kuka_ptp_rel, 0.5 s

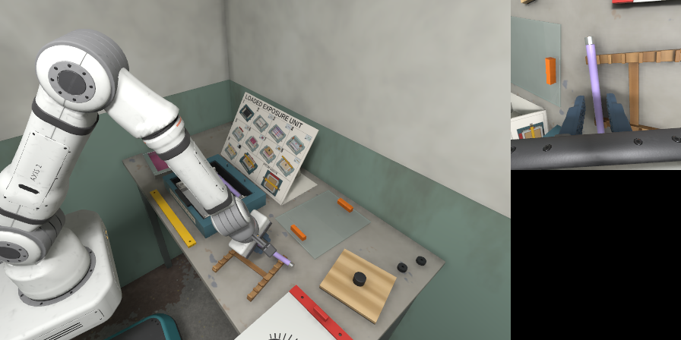R joints 27 31 124 -99 -19 -31, 544 -165 84, 45 13 -88, -84 -26 -47, 29. Torso joints 531. Base. Camera 273 -589 735, 40 68 -61, 86 -52 -1

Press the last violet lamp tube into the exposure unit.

PTP_REL {A1 2.33, A2 1.71, A3 -2.58, A4 -3.21, A5 -2.41, A6 -0.15}
